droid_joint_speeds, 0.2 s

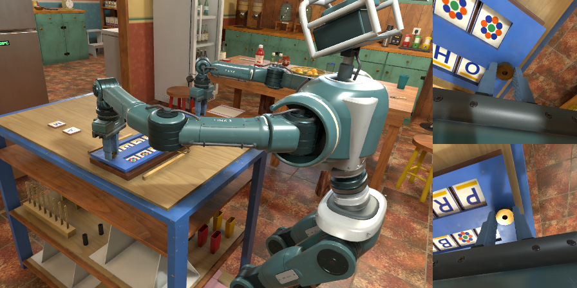R joints 88 12 -80 52 -98 96 -141, 602 -98 73, 1 0 -100, 1 -100 0, 27. L joints 90 46 -86 61 -93 93 35, 576 381 73, 1 0 -100, -34 94 0, 27. Torso joints 336. Base. Camera -190 925 557, 51 -74 -43, -81 -59 7

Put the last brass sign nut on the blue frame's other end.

[0.00, 0.00, 0.00, 0.00, 0.00, 0.00, 0.00, 0.84, 0.00, 0.01, 0.00, 0.02, -0.01, -0.01, -0.19, 0.84, 0.000, 0.000, 0.000, 0.00]
